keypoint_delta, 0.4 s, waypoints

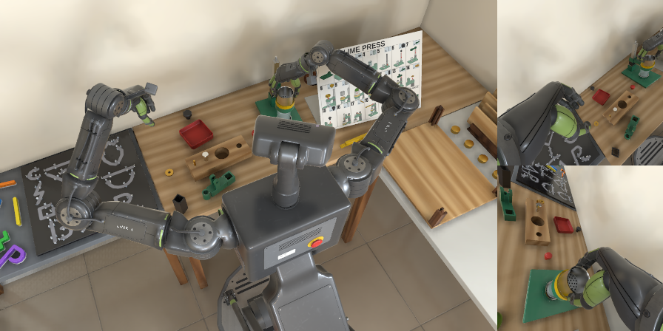R 98 1133 1071, -3 100 3, -98 -3 18, 50, tips 14 10 124, 24 75 126, 7 75 125, -10 43 56, -22 42 51. L -294 897 775, 25 97 5, 15 1 -99, 35, tips 16 -21 125, 21 -72 125, 5 -72 125, -13 -72 122, -27 -75 109. Base. Camera 1309, -2 83 56, 100 3 0

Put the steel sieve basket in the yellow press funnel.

R500500500519501496483500503t500490500i500514500m500514500r500499502l500499501 L500500500501500496499500505t500500500i500499500m500500500r500500500l500500500 B500500500
